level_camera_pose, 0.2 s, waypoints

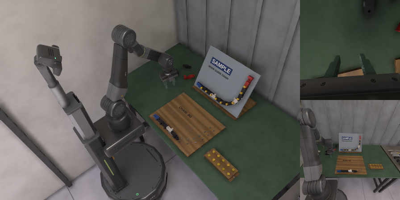R -63 1326 1244, 0 100 -1, 91 0 41, 46. Base. Camera 1393, -12 76 64, 99 15 0
R484831561500600499591500541046 B500500500

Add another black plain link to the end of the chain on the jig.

R485831577500600500592500539046
